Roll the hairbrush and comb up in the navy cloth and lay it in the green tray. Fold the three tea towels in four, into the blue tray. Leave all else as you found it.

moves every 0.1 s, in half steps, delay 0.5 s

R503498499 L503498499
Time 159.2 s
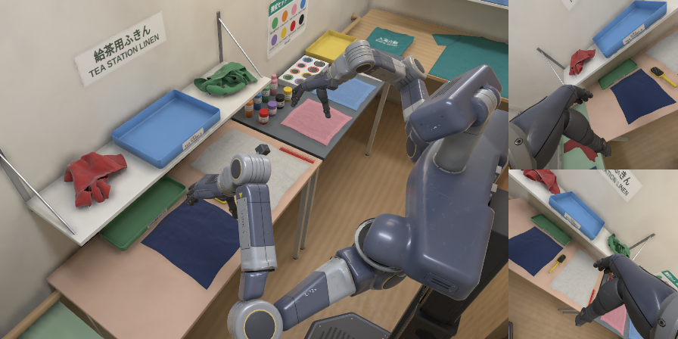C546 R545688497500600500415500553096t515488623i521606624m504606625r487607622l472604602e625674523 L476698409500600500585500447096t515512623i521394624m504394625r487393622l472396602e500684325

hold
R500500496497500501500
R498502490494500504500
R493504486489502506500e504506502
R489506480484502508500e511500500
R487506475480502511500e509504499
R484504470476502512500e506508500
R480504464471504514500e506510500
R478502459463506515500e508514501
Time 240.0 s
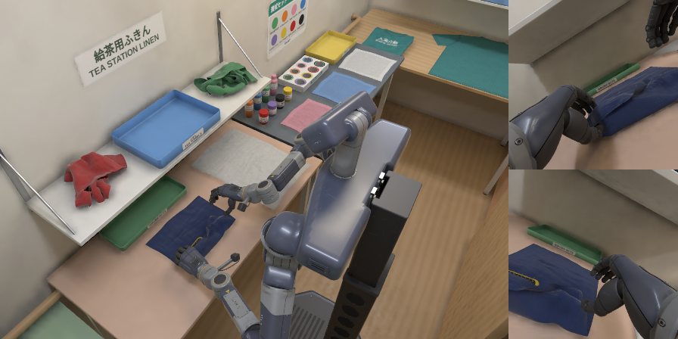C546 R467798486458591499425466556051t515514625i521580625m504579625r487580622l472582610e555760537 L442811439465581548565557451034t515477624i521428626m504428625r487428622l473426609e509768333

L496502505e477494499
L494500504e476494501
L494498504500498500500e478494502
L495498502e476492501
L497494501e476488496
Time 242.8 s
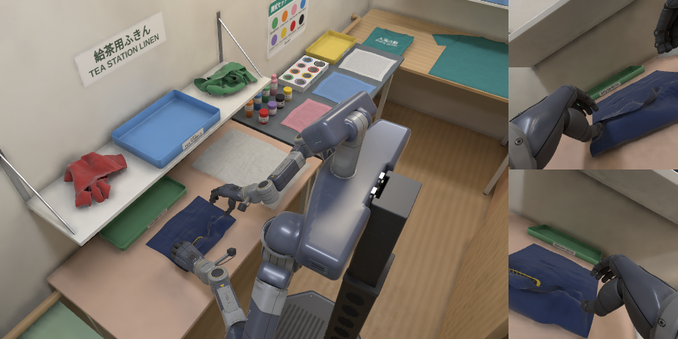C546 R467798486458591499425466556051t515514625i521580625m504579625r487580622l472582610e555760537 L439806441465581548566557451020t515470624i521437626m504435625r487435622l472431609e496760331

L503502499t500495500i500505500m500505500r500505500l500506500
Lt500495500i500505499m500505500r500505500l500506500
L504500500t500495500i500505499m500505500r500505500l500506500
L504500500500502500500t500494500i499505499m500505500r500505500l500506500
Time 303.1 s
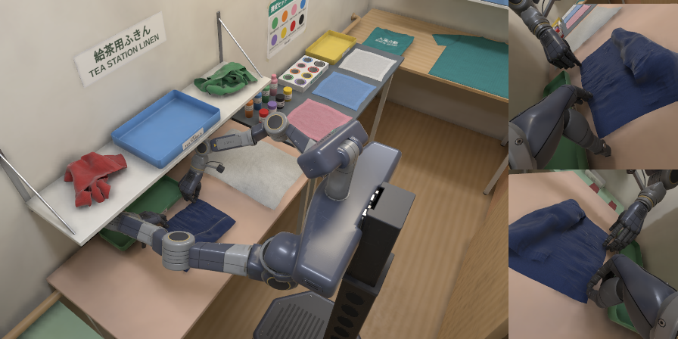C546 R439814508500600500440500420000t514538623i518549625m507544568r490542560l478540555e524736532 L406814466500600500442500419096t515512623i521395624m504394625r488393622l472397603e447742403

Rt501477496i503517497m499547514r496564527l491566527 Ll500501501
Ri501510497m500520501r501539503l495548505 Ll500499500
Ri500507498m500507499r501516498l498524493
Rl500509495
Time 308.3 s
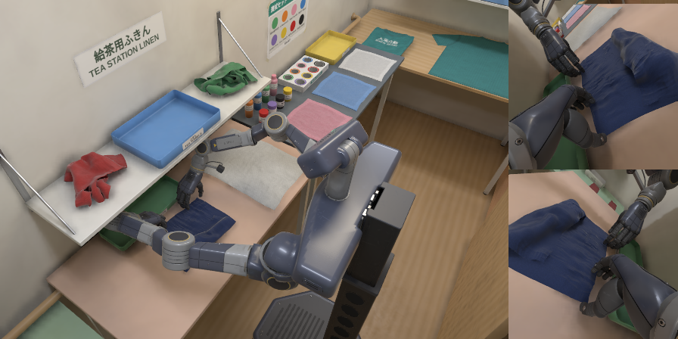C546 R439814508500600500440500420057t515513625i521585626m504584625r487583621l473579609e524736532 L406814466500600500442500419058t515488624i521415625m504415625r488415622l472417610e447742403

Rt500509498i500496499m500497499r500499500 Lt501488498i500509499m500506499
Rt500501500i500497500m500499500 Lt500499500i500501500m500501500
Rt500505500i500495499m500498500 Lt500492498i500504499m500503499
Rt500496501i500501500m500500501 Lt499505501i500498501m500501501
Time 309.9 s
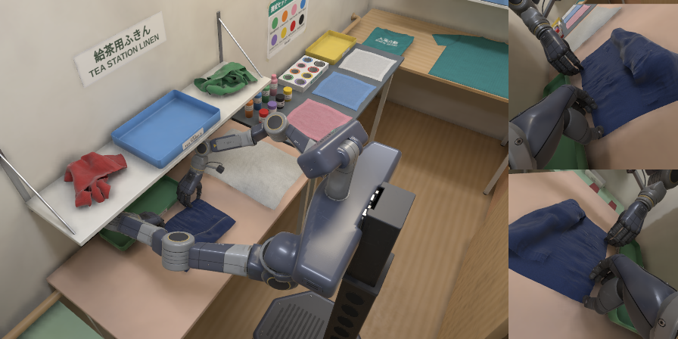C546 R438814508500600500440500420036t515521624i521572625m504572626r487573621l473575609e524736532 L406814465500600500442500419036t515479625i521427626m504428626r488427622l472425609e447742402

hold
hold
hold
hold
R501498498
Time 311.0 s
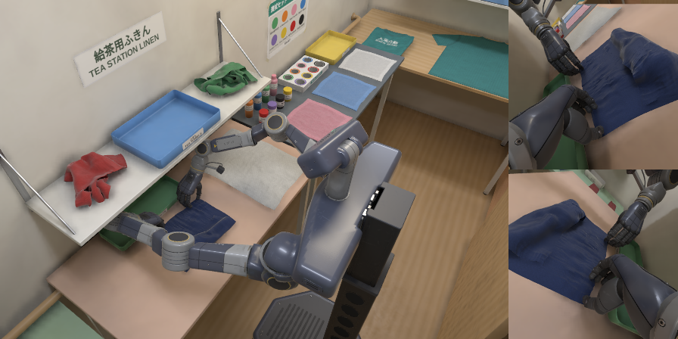C546 R438814507500600500440500420036t515521624i521572625m504572626r487573621l473575609e524736532 L406814465500600500442500419036t515479625i521427626m504428626r488427622l472425609e447742402

R503508499 L503512497
R503506499
hold
hold
hold
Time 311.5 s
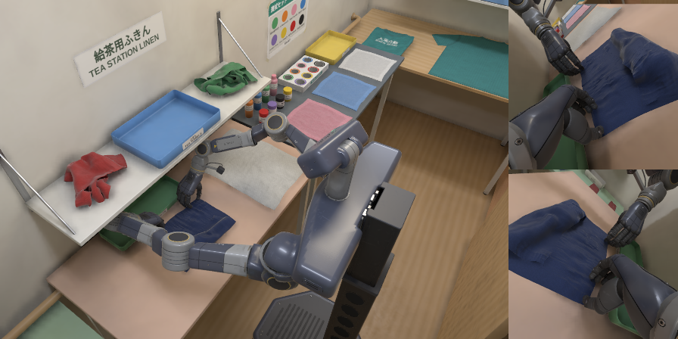C546 R438814507500600500440500420036t515521624i521572625m504572626r487573621l473575609e524736532 L406814465500600500442500419036t514479625i521427626m504428626r488427622l472425609e447742402

R502500501 L504502500m500499500
R502504501 Li500500499m500499499
R503506499 L505502498
R503506499
L503504499t501500500
hold
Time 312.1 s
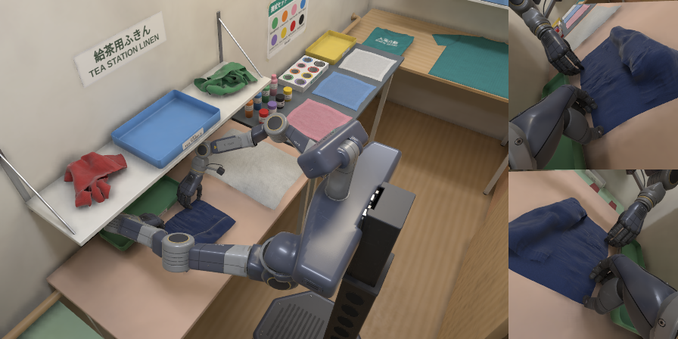C546 R439816507500600500440500420036t515521624i521572625m504572626r487573621l473575609e524737532 L406816465500600500442500419036t515479625i521428626m504428626r488427622l472425609e447743402

Rm500501500 Lt501500500
R503506499
Lt501500500i500500501
hold
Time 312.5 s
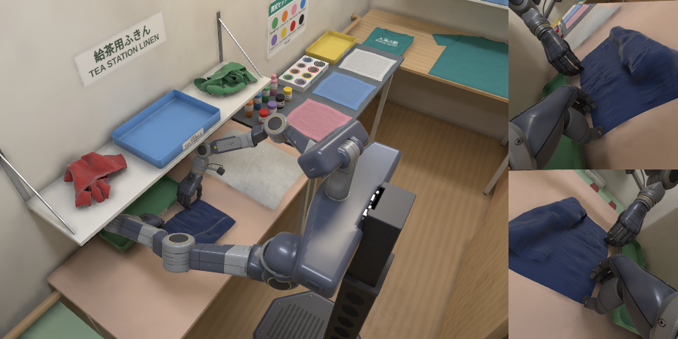C546 R438816507499600500440500420036t515521624i521572625m504572625r487573621l473575609e524737532 L406816465500600500442500419036t514479625i521428625m504427625r488427622l472425609e447743402

hold
L503506499t501500500
Rt500501500
hold
Li500498500
hold
Rt500504500i500496500m500496500r500496500l500496500 Lt500496500i500504500m500503501r500504500l500503500
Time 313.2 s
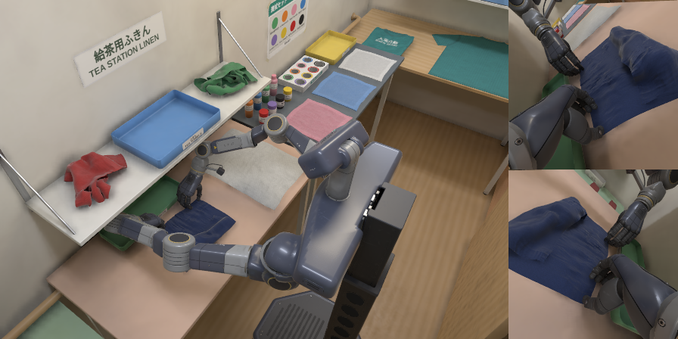C546 R438816507500600500440500420036t515521624i521572625m504572625r487573621l473575609e524738532 L406816465500600501442500419036t515479624i521429625m504427625r488427622l472425609e447744402

Rt500505500m500495500r500495500 L503504497t500495500m500504500r500505500l500504500
Ri500495500r500495500l500495500 Li500505500m500505500r500505500l500505500
Rt500504500i500495500m500495500r500495500l500495500 Lt500495500i500505500m500505500r500505500l500505500
Rt500504500i500495500m500495500r500495500l500495500 Lt500496500i500505500m500504500r500505500l500506500
Rt500504500i500495500m500495500r500495500l500495500 Lt500496500i500505500m500505500r500505500l501506500
R503504499t500505500i500495500m500495500r500495500l500495500 Lt500496500i500506500m500505500r500505500l501506500
Rt500505500i500494500m500495500r500495500l500495500 Lt500496500i500506500m500505500r500505500l500506500
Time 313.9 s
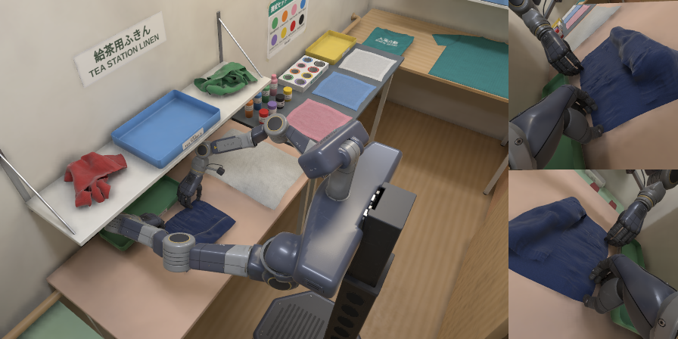C546 R438816507500600500440500420029t515524624i521568625m504568625r487568621l473571609e524738532 L406816465500600501442500419029t515475624i521432625m504431625r488431622l472429610e447744402

Rt500505500i500493499m500495500r500495500l500495500 Lt500496500i500502499m500505500r500505500l500506500
R504506500t500505500i500492499m500495500r500495500l500495500 L500504496t500495500m500505500r500505500l500506500
Rt500505500i500497499m500495500r500495500l500494500 Lt500495500m500505500r500505500l500506500
Rt500505500m500495500r500495500l500494500 L502504496t500495500m500506500r500505500l500506500
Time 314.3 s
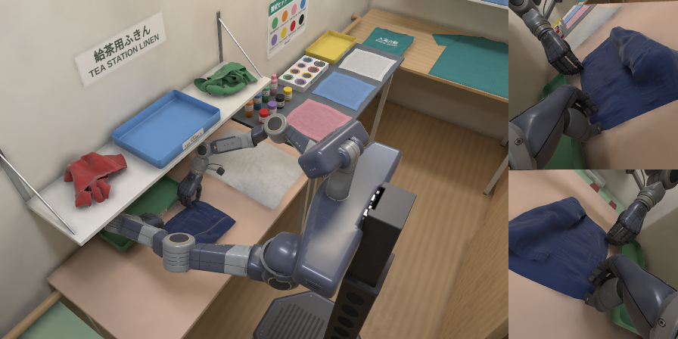C546 R438816507500600500440500420020t515528624i521564626m504562625r487562621l472564609e524738532 L406816465500600501442501419019t515471624i521436626m504437625r488438622l473437610e447744402

Rt500505500m500494500r500495500l500494500 Lt500495500i500499500m500501499r500505500l500506500
Rt500505500m500499499r500495500l500494500 Lt500494499r500505500l500505499
R505508504t500505500r500495500 Lt500493499r500506500
Rt500505500
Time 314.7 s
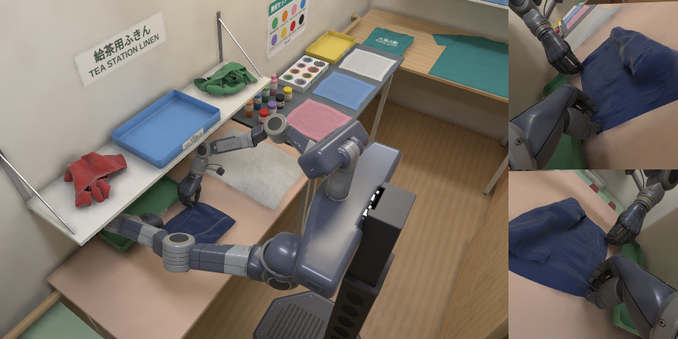C546 R438816507499600499440499420008t515535624i521559626m504556626r487555622l472556609e524738532 L406816465500600501442501419011t515465625i521437625m504441626r488445622l472445610e447744402

Rt500506500 Lt500495500m500501499
Rt500505500 Lt500495500
Rr500503500l500502500 Lt500495500
Rt501510495i500494498m501495498r500504500l501505500 L501506498m500501500r500493500l500496501
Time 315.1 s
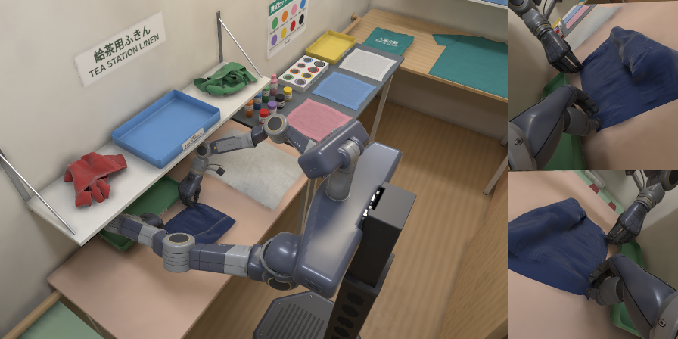C546 R438816507499600500440499420003t515540625i521560625m504557626r487549622l472550610e524738532 L406816465500600501442501419007t515460624i521436625m504439626r488452622l472451609e447743402

Rt502521491i499487496m501491497r500502500l501502500 Lt501490496i500505499m500504499r500490500l501490500
Rt503527488i499484495m501489496 L503504499t502479491i500512497m500509497r500493500l501493500
Lt503475488i499515496m500510497
L500504496
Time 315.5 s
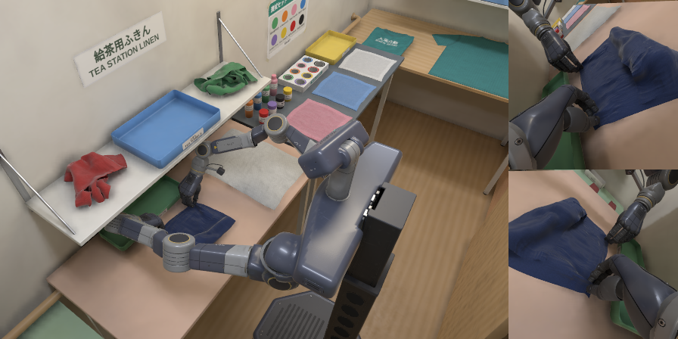C546 R438816507499600500440499420000t515544625i521560626m504558626r487548622l472550609e524738532 L406816465500600501442500419004t515457625i521436625m504438626r488453622l472451609e447744402

hold
hold
hold
hold
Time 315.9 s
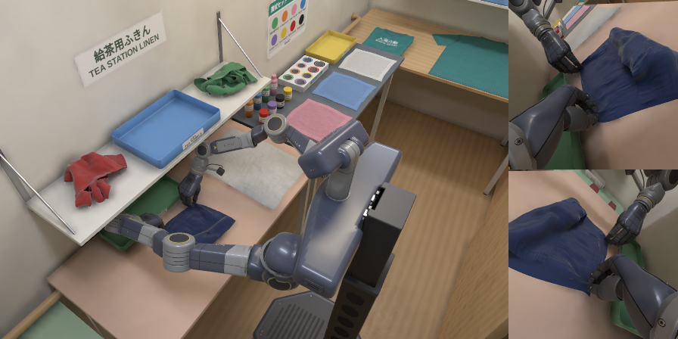C546 R438816507499600499440499420000t516546625i521559626m504556626r487550622l473552609e524738532 L407816466500600501441501419000t515453624i521438625m504439625r488445622l473443609e447744402

Re497516501
R504508502e502528505
Re507540505 Le500506504
Re506546507
Re509550504
Re508550501
Re503546497
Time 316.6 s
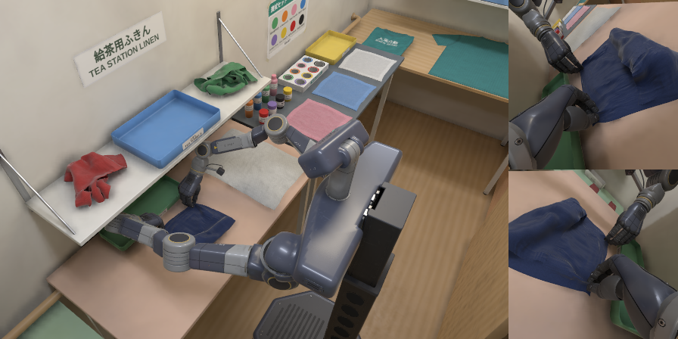C546 R438816507499600499440499420000t516546625i521559626m504556626r487550622l473552609e524740533 L407816466500600501441501419000t515453624i521438625m503440625r488445622l473443609e447744402

Re504546495
Re503546493
Re500546489
Re499544487
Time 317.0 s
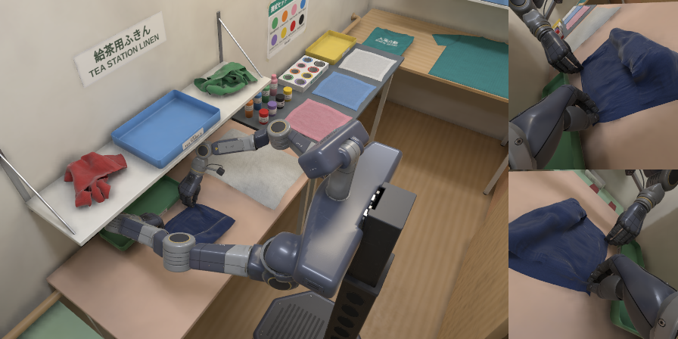C546 R438816507499600499440499420000t516546625i521559626m505556626r487550622l473552609e527749534 L407816466500600501441501419000t515453624i521438625m503440625r488445622l473443609e447744403

Re499546482
Re498546480
Re495544476
Re494540474
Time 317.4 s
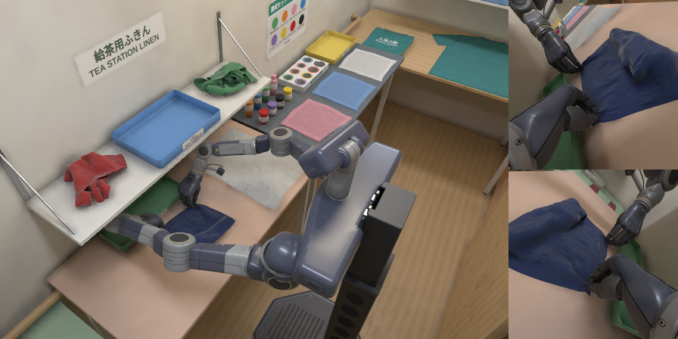C546 R438816507499600499440499420000t516546625i521559626m505556626r487550622l473552609e528758533 L407816466500600501441501419000t515453624i520438625m503440625r488445622l473443609e447744402

Re492536473
R506506502503500499500e495530476 L498504495499500502500
R506502500504500502500e501522487 L500500494502500505500
R508498501507500505500i499484494 L502494494503500508500
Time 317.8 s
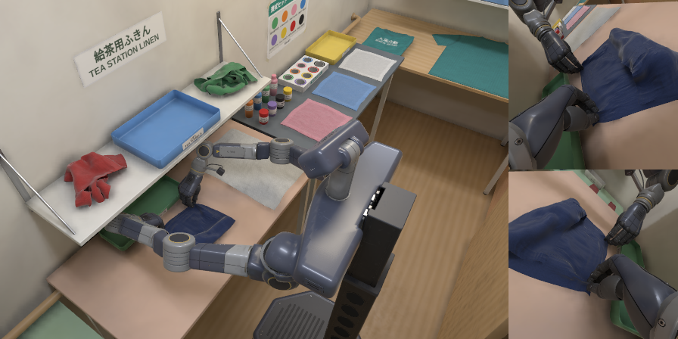C546 R438816507499600499440499420000t516546625i521559626m505556626r487550622l473552609e528768530 L407816466500600501441501419000t515453624i520438625m503440625r488445622l473443609e447744402

R509490499511500509500 L505488493505498513500
R512484496513500512500 L508482490508498516500
R516482493512500513500 L511478489509500515500i500514495
R516480493512500513500 L513478490509500515500
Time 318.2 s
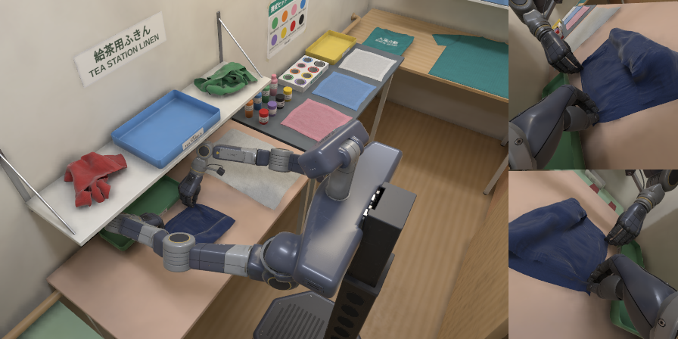C546 R438816506498600501440499420000t516546624i521559626m505556626r487550622l473552609e528774525 L407816466498600502441501419000t515452624i520438625m503440626r488445622l473443609e446743401

R518480494512500513500 L513478488511498515500
R519480491512500513500 L515478485511498515500
R522480488510500513500 L518478483509500515500
R525480487510500513500 L520478482509500515500
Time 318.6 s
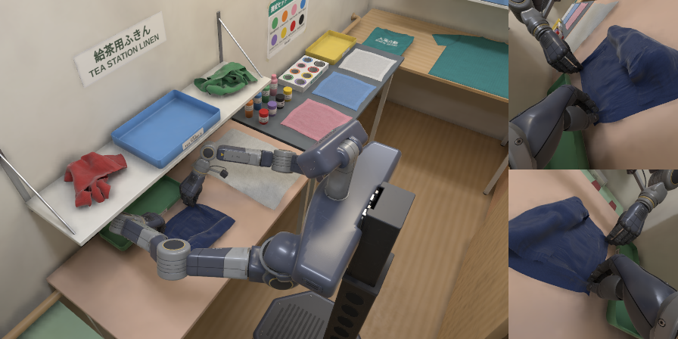C546 R439813505490599508441500420000t516547624i521560626m504556626r487550622l473552609e533777528 L408813465490599507441500419000t515452624i521437626m503439626r488445622l473443609e446736390

R527482487510500513500 L523480481509500515500
R527482487510500513500 L523482481509500515500
R527486487510500513500 L521482481509500515500
R527488487510500513500e522524494 L522486479510498513500
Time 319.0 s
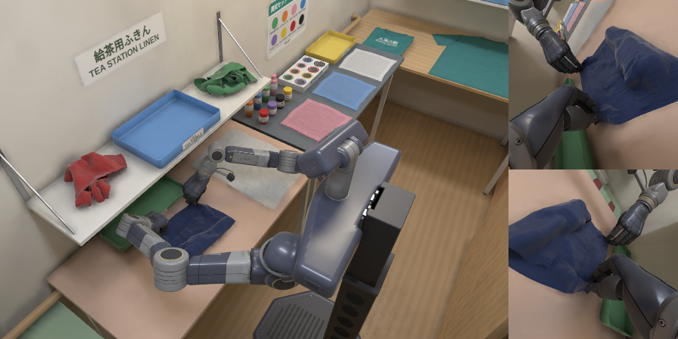C546 R443808503479596517441501420000t516547624i521560626m505556626r487550622l473552609e539780530 L412808462478596516441500419000t515452624i521437626m503439626r488445622l473443609e447730379

R528490485509500510500e519524491 L524488479509498510500e514500456
R528490485506502507500 L524488479507500509500e514510456
R528490485506502507500 L524490479505500509500e515512459
R528492485506500507500 L524492479505500509500e516510461
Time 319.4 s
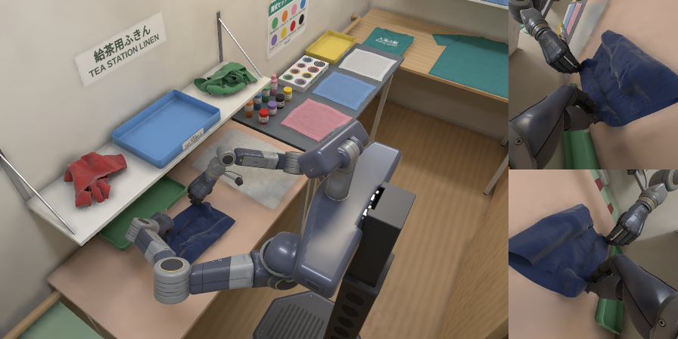C546 R448804500469592524441501419000t516547624i521560626m505556626r487550622l473552609e545783531 L416804459468592523441499419000t515452623i521437626m503439626r488445622l473443609e450725368

R528492485506500507500 L524492479505498509500e516502466
R528492484506500507500 L524490479503498508500e517496468
R530496484506500507500 L524492479503500508500
R530496484506502507500 L525494480505500509500
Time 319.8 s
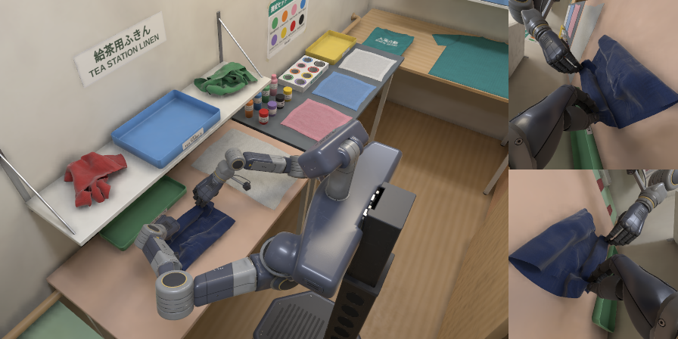C546 R453802496463589528441501420000t516547624i521560626m505556626r487550622l473552609e549788530 L421802455462589527441500419000t515452623i521437626m503439626r488445622l473443609e453726359

R528496484506502507500 L525496480505500509500
R528498484506500507500 L524498478504498506500
R528500485505500504500 L524500478504498506500
R528502485503500503500 L524502479
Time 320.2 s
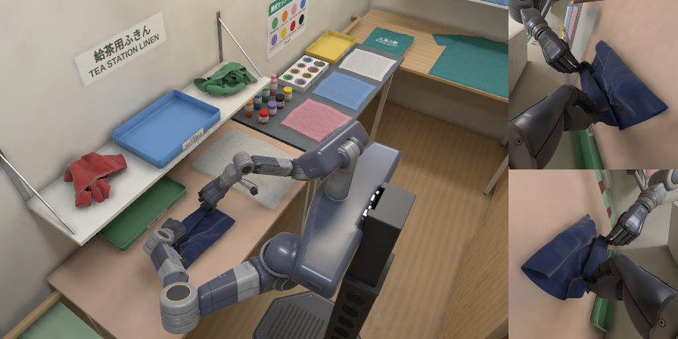C546 R458801493459586531441500419000t516547624i521560626m505556626r487550622l473552609e553791529 L426801452458586530441499419000t515452623i521437626m503439626r488445622l473443609e457726351

R528504485503500503500 L524502479503500503500
R530506484503502503500 L524502479502500505500
R529504486503502503500 L525504480502498505500
R528506485503500503500 L523506481
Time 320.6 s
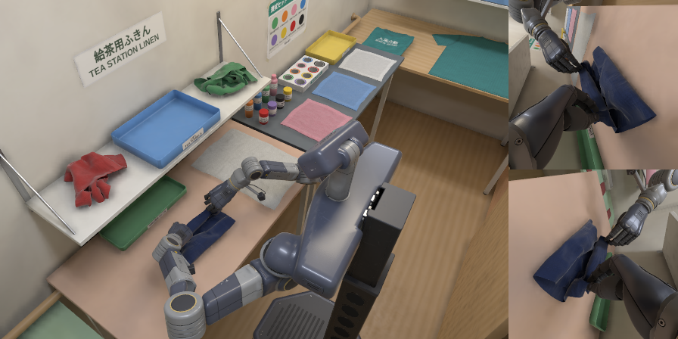C546 R463801489455583534441501419000t516547624i521560626m505556626r487550622l473552609e557795527 L431801448454582533441500419000t515452623i521437626m503439626r488445622l473443609e461725345

R524508488504500502500 L520506482501500503500
R519506491504500502500e516506493 L517506485503500503500
R516504493e512502496 L513504488
R512502496 L508502490
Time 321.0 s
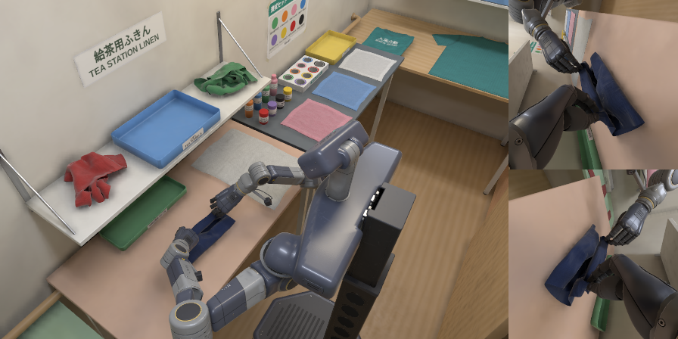C546 R468802485453581535441500420000t516547624i521560626m505556626r487550622l473552609e561799524 L437801444452580535441500419000t515452623i521437626m503439626r488445622l473443609e465725340

hold
hold
hold
R503500503 L498500499
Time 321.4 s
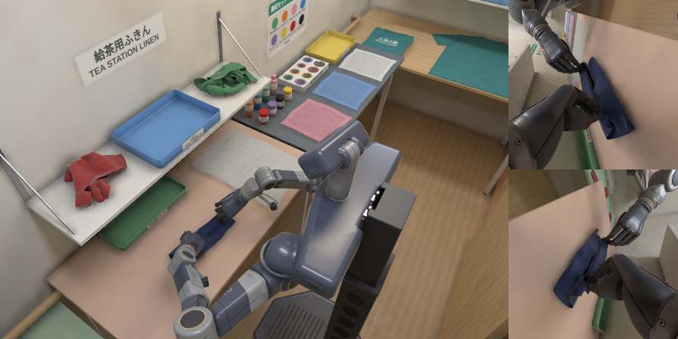C546 R472803482451579536441501419000t516547624i521560626m505556626r487550622l473552609e565801522 L441803441451579536441500419000t515452623i521437626m503439626r488445622l473443609e468726337

R503502503e508498497 Le497498501
Re515494491 L499500497e495496502
Re520488489 Le493494501
Re523484486 Le492492503
Re527480483 Le491490505
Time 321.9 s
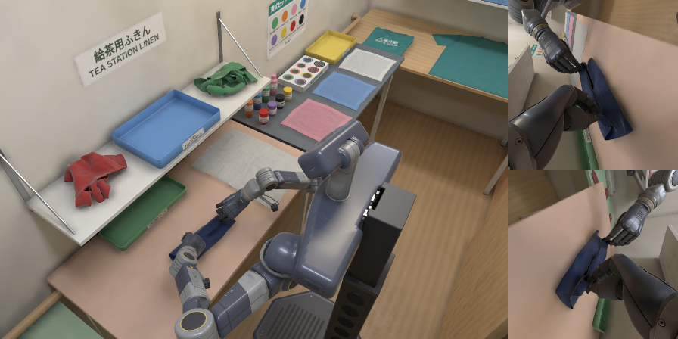C546 R473803482451579536441501419000t516547624i521560626m505556626r487550622l473552609e565801522 L441803441451579536441500419000t515452623i521437626m503439626r488445622l473443609e468727337

Re527478483 Le491492505
Re527476483 Le492492503
Re524476484 L499500497e494492504
R503500503e521476485 Le495494502
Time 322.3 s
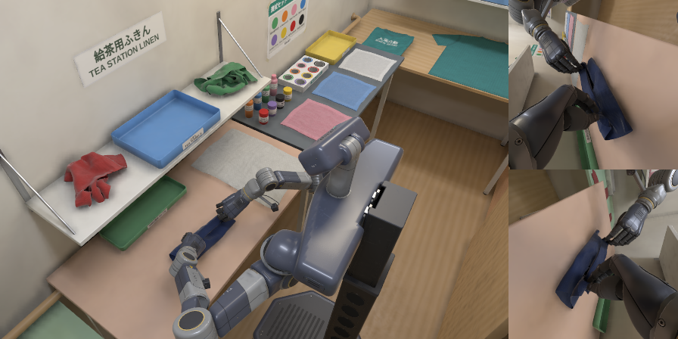C546 R473803482451579536441501419000t516547624i521560626m505556626r487550622l473552609e569799519 L441803441451579536441500419000t515452623i521437626m503439626r488445622l473443609e467725337

Re517480490 Le497494503
Re511484494 L499498497e497494503
R503500503 Le497498501
Re503498499 Le499500502
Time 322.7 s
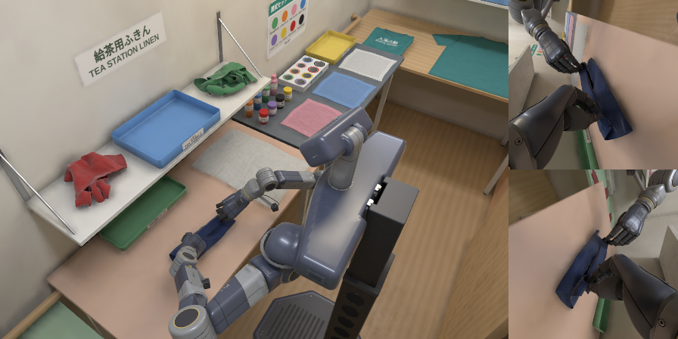C546 R473803482451579536441501419000t516547624i521560626m505556626r487550622l473552609e574793515 L441803441451579536441500419000t515452623i521437626m503439626r488445622l473443609e465723337

hold
hold
hold
hold
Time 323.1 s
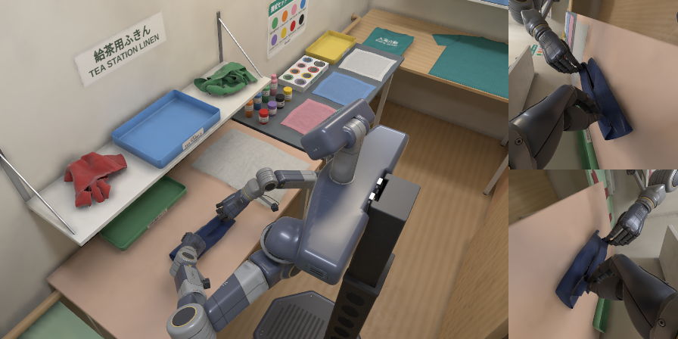C546 R472803482451579536441501419000t516547624i521560626m505556626r487550622l473552609e577789513 L441803441451579536441500419000t515452623i521437626m503439626r488445622l473443609e465722338

R506498500 L504498495
R510500498500502500500 L507500494
R515500495498502499500 L512500492496498498500
R516500492499502497500 L515500489
R517502490499502497500 L515502489497500497500
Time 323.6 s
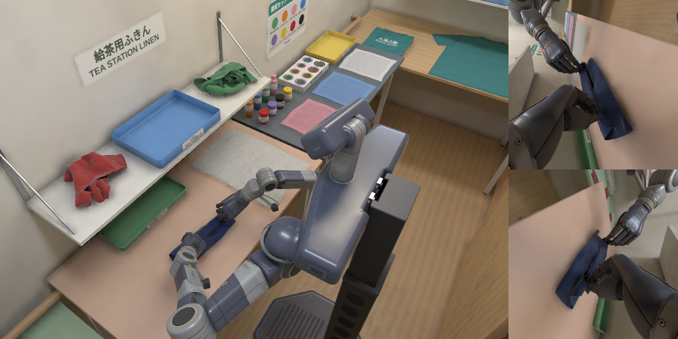C546 R473803482451579536441501419000t516547624i521560626m504556626r487550622l473552609e576790513 L441803441451579536441500419000t515452623i521437626m503439626r488445622l473443609e465723338

R517504490497500497500 L516504487497500497500
R517506490497500497500 L516506487497498497500
R517508490497502497500 L515506489497498497500
R516508492497502497500e506500500 L515508491497500497500
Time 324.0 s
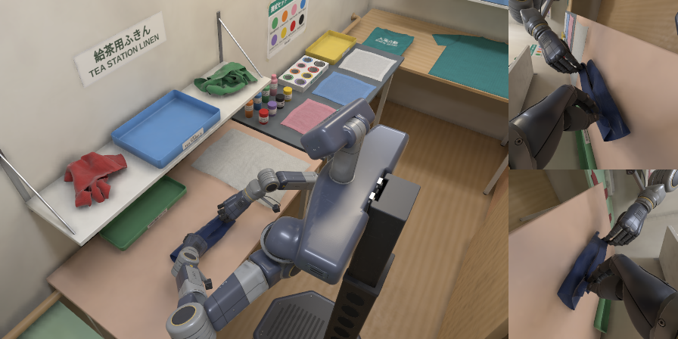C546 R475803480453580536440500420000t516547624i521560626m505556626r487550622l473552609e578791511 L444803439452580535441500419000t515451623i521437626m503439626r488445622l473443609e465720338

R516510492498500495500e507498505 L515510491495500496500
R516512493496500494500 L514512493495500496500
R513514495 L512512492497500497500
R513516495497500497500 L510514491497500497500
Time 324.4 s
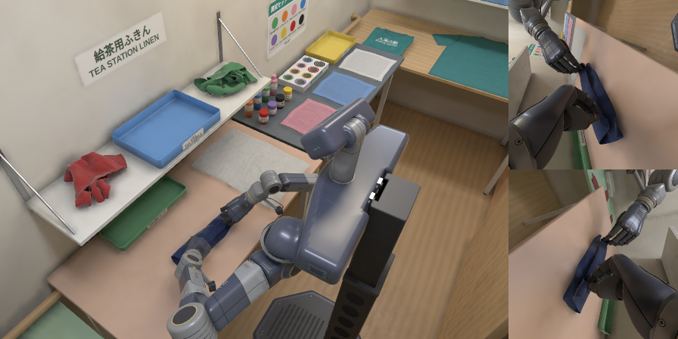C546 R478805477454582534440500420000t516547624i521560626m505556626r487550622l473552609e580792509 L447805437454582533442500419000t515451623i521437626m503439626r488445622l473443609e466719337

R510514496497500497500 L509516493497500497500
R510514498497500497500 L509514495
R507514499 L506512496499498497500
R507510499499500497500 L503510497
